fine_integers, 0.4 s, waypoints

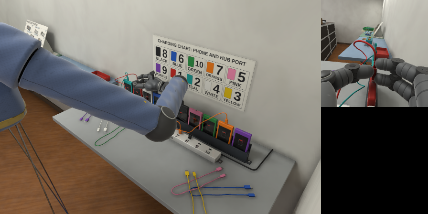R 807 60 1033, -11 98 -13, 99 12 3, 0, tips 0 -12 158, 15 10 159, -15 11 160. Base. Camera 39 -950 1661, 58 61 -54, 73 -69 1
80659,6015,103271,-11992,-13883,-10866,39,0,-1248,15799,1517,1011,15940,-1517,1071,15994,0,0,0

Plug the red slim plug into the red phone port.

80605,6245,102949,-11996,-13884,-10867,0,0,-284,15266,1517,246,15537,-1517,167,15500,0,-5,-1
